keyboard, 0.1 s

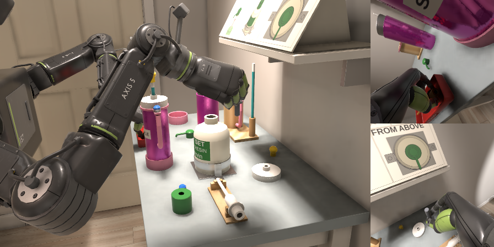R 100 181 653, 39 67 63, 85 0 -52, 1, tips 15 36 125, 16 57 126, 7 45 63, -10 43 55, -22 42 51. L -158 419 1037, -10 86 49, -98 0 -20, 8, tips 15 -30 124, 16 -62 125, 7 -45 63, -10 -43 56, -22 -42 51. Base. Camera 446, -2 34 94, 100 5 0

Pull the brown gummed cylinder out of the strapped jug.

R> x1 L> x8
